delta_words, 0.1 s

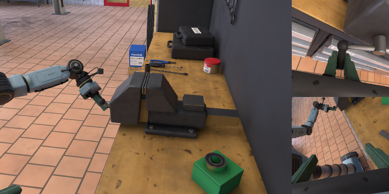R -179 173 156, -5 64 76, 89 38 -26, 110. L -165 555 855, 64 68 -34, -12 -35 -93, 16. Camera 1449, 1 51 86, 100 -2 0

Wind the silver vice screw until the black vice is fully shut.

R right 0 L right 2 up 37 away 15 tipaway 0 close 5
